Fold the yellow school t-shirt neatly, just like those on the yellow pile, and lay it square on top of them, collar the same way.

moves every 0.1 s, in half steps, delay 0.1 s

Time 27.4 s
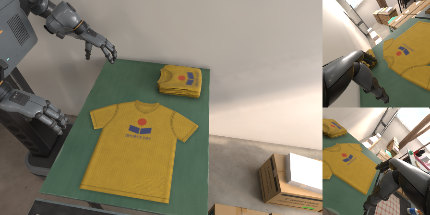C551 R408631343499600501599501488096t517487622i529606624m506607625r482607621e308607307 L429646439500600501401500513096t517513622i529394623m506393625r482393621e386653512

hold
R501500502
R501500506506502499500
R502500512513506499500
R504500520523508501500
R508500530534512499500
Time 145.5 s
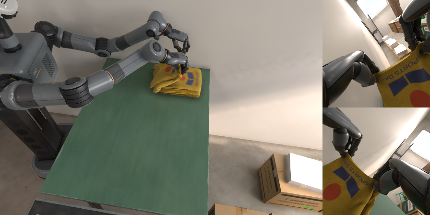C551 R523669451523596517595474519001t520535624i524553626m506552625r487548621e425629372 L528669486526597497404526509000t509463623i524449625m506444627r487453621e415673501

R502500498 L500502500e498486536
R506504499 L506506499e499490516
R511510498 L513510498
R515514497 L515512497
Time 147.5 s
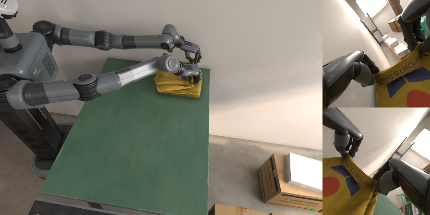C551 R540684449524596518594473519001t520535624i524553626m506552625r487548621e426643391 L545685483527596498404527509000t509463623i524450625m506443627r487453621e421656492

R514518499501500494500 L516512491501502496500e504462478
R511518496501500494500 L514502502499498494500
R511510498499500494500e493502527 L510508500499500494500e501486506
R511506498499500492500e493494525 L509520506499498496500i498525487
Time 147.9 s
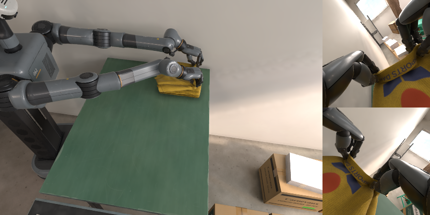C551 R543687448526595518594470519001t520535624i524553626m506552625r487548621e425648398 L548687482530595497405530510000t508462623i524450625m506443627r487453621e422650487

R512504500502500490500e496496511 L509518508499498494500
R506516499501500494500e500508500 L506522501499500496500
Re500504500 Le502488502
R504506499 Le502486500
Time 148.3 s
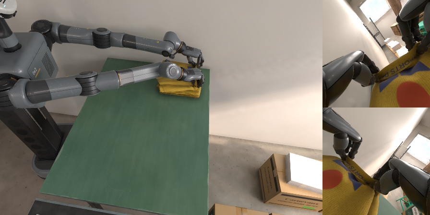C551 R545688448532593519592464519001t521535624i524554626m506552625r487548621e424647401 L550689482535594497407535509000t508462623i524450625m506443628r487453621e422651488

R504506499500500500500 Le502486502
hold
hold
hold
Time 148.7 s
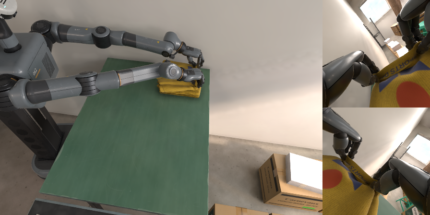C551 R545688448532593519591464519001t521535624i524554626m506552625r487548621e424648401 L551688483536593497407536509000t508462623i524450625m506443628r487453621e422649488

R502506498e504494489 Le501496508
R502506500e501498496 Le500498500
R504502501500500498500t502538480i498473487m500489494r500502500e500500498 L504504501500500500500t513462481i498521489m500518490r500498500e501498506
R506498501t499520491i499489495m500500497r499509500e503496492 L506498501500500498500t511481492i500503498m500506494r499492500e499492528
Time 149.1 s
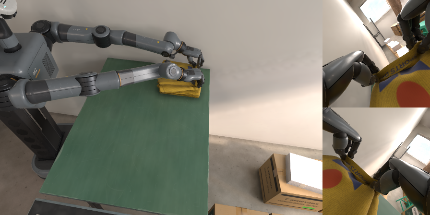C551 R545688448532593519591464519001t521535624i524554626m506552625r487548621e424647400 L551688483536593497407536509000t508462623i524450625m506443628r487453621e422648488

R508494499501500494500t497498498i501508498m500512499r499516500e505492485 L506496501499500494500t509504500i501488500m500494497r498482500e499494540
R508492499501500492500t496490500i501509498m500513499r498520501e506494481 L506496501499500492500t509513501i502483500m500490497r499485500e500494533
R509490497502500490500t496488500i501515498m500514500r499512500e506496481 L508494499500500490500t508516501i502483499m500489498r499491499
R507494497502500488500t497488501i501513499m500508500r499506500e506496477 L509494497498500487500t504515501i501488499m500493500r499493500
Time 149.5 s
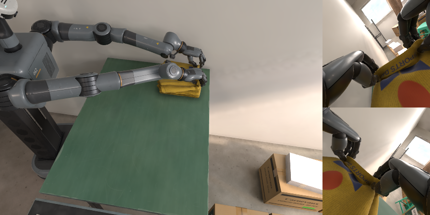C551 R547687448536591520590461518011t518533623i525560624m506562624r486562621e425646398 L552688483539592497408539509009t515465623i525440625m506438625r486438621e422647494

R507496497502500486500t498492500i501506500m500503500 L506496499499500486500t503511500i500497500
R506498499502500486500t500498500i500500501 L506498499499500486500
R508498499504498487500 L508498499497500485500t501504500m500501500
R508500501504498487500 L509498497497500485500t500502500
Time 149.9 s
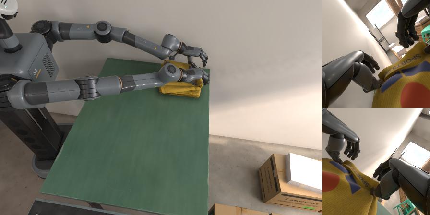C551 R549686447544587520586452517031t516522623i526570624m506569624r486568621e426646393 L554686483548588496413548509031t519479623i526430625m506431625r486432621e421649499

R509502497504500487500t500502501i500499500 L509498497497500485500t500500501i500501500
R508500499503500484500 L511498498497500485500t499498501
R506496499503500484500 L511496498499500484500t499497501
R506498499502500486500t500502500 L508496499499500484500t499496500
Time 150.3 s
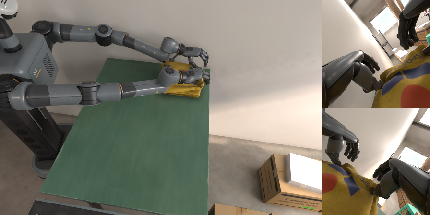C551 R550685447552582523581444516028t516524624i525569625m506569624r486568621e426653392 L555686482555583495417556508033t519481624i525431625m506432624r485431621e420654499

R505502495502500490500 L504502503498500487500t499496500
R501506496 L501504504t499496500
R500502498
hold
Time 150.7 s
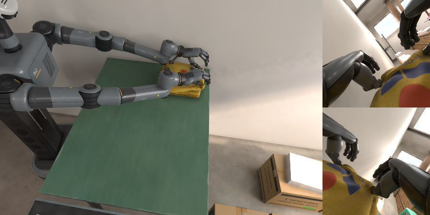C551 R552685447559577524576437516026t517526624i525569625m506569624r486568621e425658393 L557686482563578494423563508027t517476624i525432625m506432624r485431621e420660496

hold
Rt500499500
Rt500499499
hold
R500498498
hold
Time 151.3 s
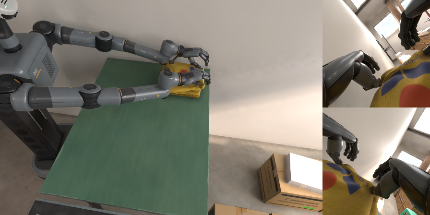C551 R552685447559577524576437516027t517525623i525569625m506569624r486568621e425658394 L557686482563578494423563508026t517474624i525432625m506432624r485431621e420660496

R500498500
L500500500
hold
R500498500t500500501
R500490500e499492504 L500490500e500488498
R500476500e499476504 L500476500e500472498
R498460500e501460496 L500458502e499460504
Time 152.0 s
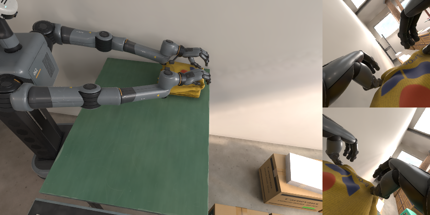C551 R552684447559577524576437516027t517525624i525569625m506569624r486568621e425658394 L557685482563578494423563508026t517474624i525432625m506432624r485431621e420660496

R498446500e504450489 L498448500e500452512
R498450500e503450492 L498450500e500454510
R500456500e500454498 L500454500e499456504
R500462500e500462502 L500462498e500462498
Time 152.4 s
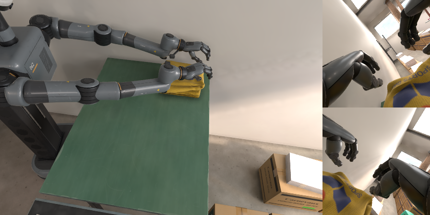C551 R552674447559577524576437516027t517525624i525569625m506569624r486568621e425648392 L557675482563578494423563508026t517474624i525432625m506432624r485431621e420650497

R500462500e500462500 L500462500e500462498
R500466500e499464504 L498466500e499464496
R500474498e496476511 L500474500e500470488
Re496492509 Le498488487
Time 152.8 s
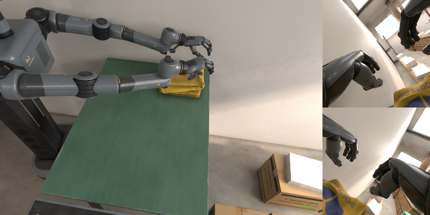C551 R552666447559577524576437515027t517525624i525569625m506569624r486568621e425639393 L557667482563578494423563508026t517474624i525432625m506432624r485431621e420642497

hold
hold
hold
hold
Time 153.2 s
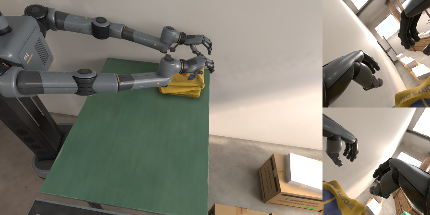C551 R552665447559577524576437516027t517525624i525569625m506569624r486568621e425638394 L557666482563578494423563508026t517474624i525432625m506432624r485431621e420640495

R498496500 L498494500
R500486500e500488500 L500486500e500486502
R500472500e500472502 L500472502e500472500
R498456502e500456498 L498456502e500458502
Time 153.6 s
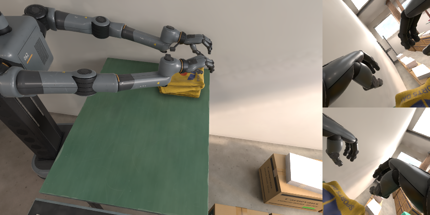C551 R552664447559577524576437515027t517525624i525569625m506569624r486568621e425637393 L557665482563578494423563508026t517474624i525432625m506432624r485431621e420639496

R498446500e504446491 L498446500e501450508
R498450500e504452491 L498452500e501454508
R500458500e501458494 L500456500e499458506
R500464500e500464500 L500464500e500462500
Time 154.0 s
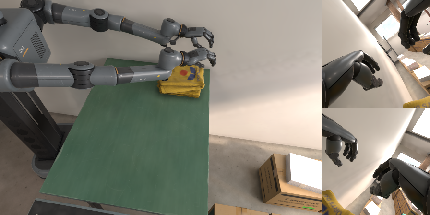C551 R552654447559577524576437516027t517525624i525569625m506569624r486568621e425627392 L557655482563578494423563508026t517474624i525432625m506432624r485431621e420630497

R500460500e500460500 L500460500e500460498
R498460500e500460500 L500458500e500460498
R500460498e500460502 L498458498e500460498
R500466500e497466506 L498466498e499464496
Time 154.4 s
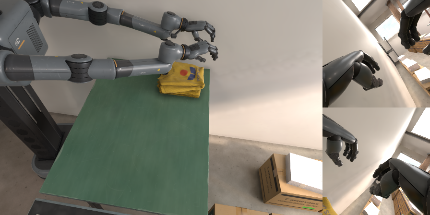C551 R552645447559577524576437516027t517525624i525569625m506569624r486568621e425619392 L557646482563578494423563508026t517474624i525432625m506432624r485431621e420621497

R500474500e496474511 L500476500e500470488
R500490502e496488509 Le498486487
hold
hold
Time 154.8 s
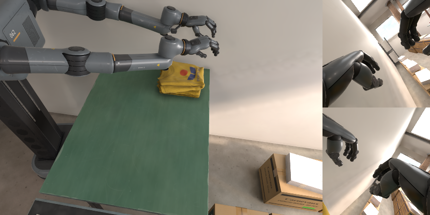C551 R552640447559577524576437516027t517525624i525569625m506569624r486568621e424613394 L557641482563578494423563508026t517474624i525432625m506432624r485431621e420615495

hold
hold
hold
hold
L500498500
